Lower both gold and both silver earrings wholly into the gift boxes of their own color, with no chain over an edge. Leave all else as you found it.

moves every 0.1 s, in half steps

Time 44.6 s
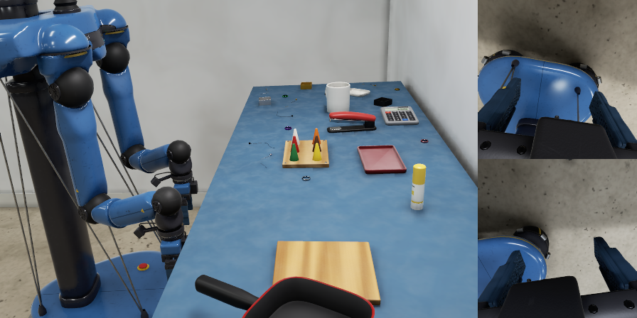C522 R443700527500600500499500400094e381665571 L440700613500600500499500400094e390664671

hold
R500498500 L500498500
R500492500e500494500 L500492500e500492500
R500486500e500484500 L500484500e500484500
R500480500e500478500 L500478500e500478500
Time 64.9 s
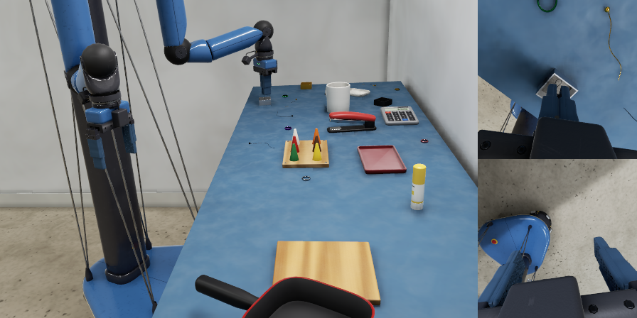C522 R419607517500600500450500413094e386572586 L515623705500600500547500412004e440572680

L500520500
L497512500
L500508500501500499510
L500504500500500500509
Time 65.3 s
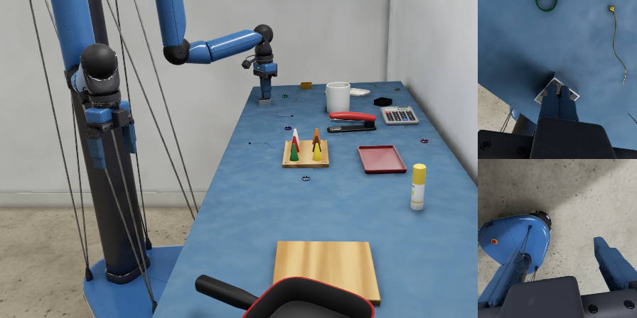C522 R419607517500600500450500413094e386572586 L515626705500600500547500412004e439572679

hold
hold
hold
hold
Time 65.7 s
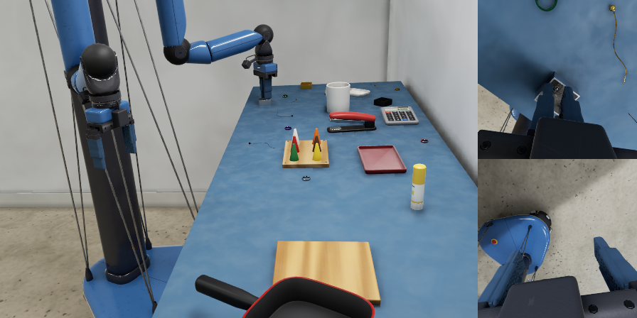C522 R419607517500600500450500413094e386572586 L515626705500600500547500412013e439572680

hold
L500500500
hold
hold
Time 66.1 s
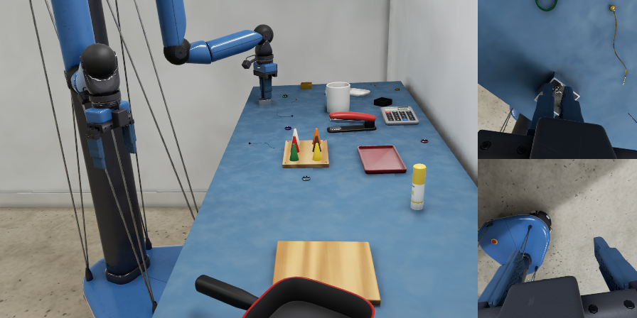C522 R419607517500600500450500413094e386572586 L515626705500600500547500412013e440572680

hold
hold
hold
hold
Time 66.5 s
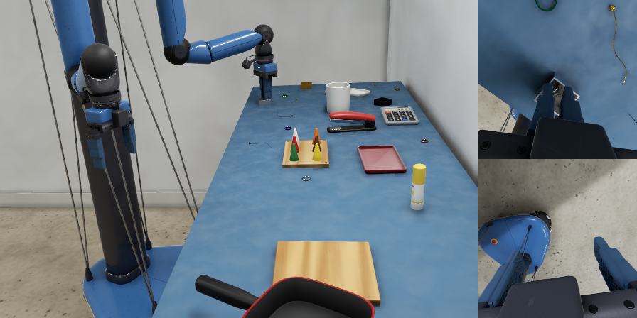C522 R419607517500600500450500413094e386572586 L515626705500600500547500412013e440572680

hold
hold
hold
L500484508500496500500
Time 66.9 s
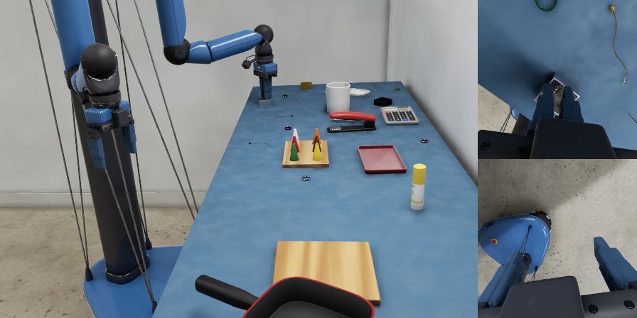C522 R419607517500600500450500413094e386572586 L515626705500600500547500412013e440572680

L501468520500494500515
L501464541500488500500
L502468564500480500500
L505478580500476500500
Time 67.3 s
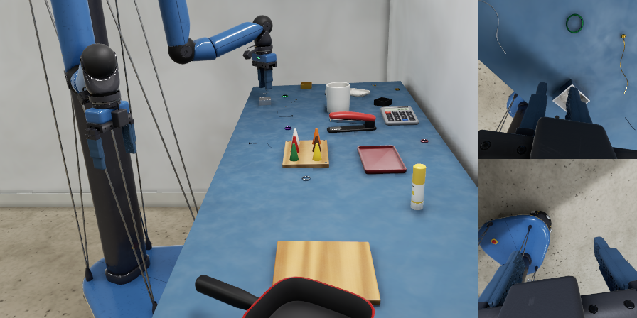C522 R419607517500600500450500413094e386572586 L516618716501600499558499418028e443572681

L504490590501472501500
L503498595501470501500
L503500595500472500500
L503502595500472500500
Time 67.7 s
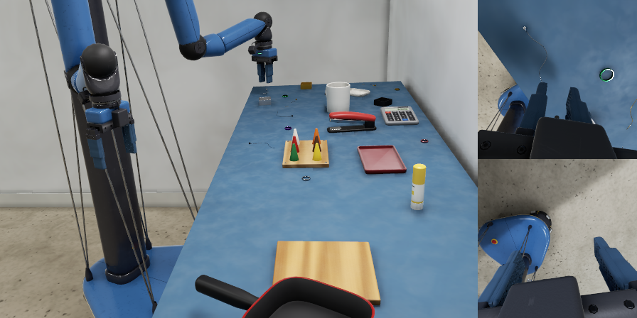C522 R419607517500600500450500413094e386572586 L516618737500600499574499433028e452570689

L505508593503472500500
L503520583503474500500
L502530569501478501500
L502532548500486500500
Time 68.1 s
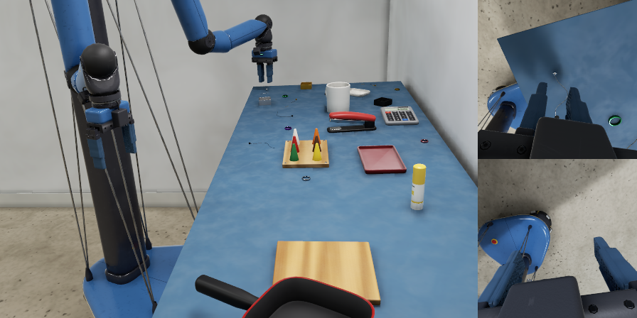C522 R419607517500600500450500413094e386572586 L517623755500600499585500447028e459568698

L503528527501492499500
L501516511
hold
hold
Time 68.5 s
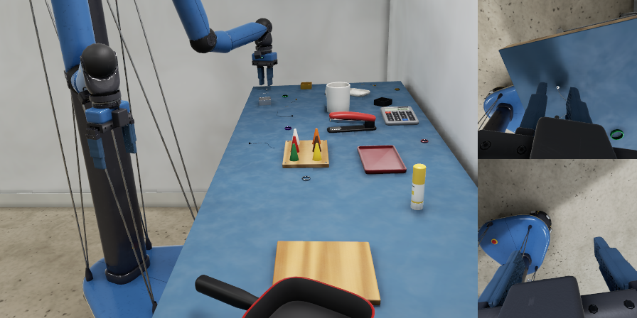C522 R419607517500600500450500413094e386572586 L517626757500600500586500449028e460567701

hold
L503510500
L506518500
L504520498
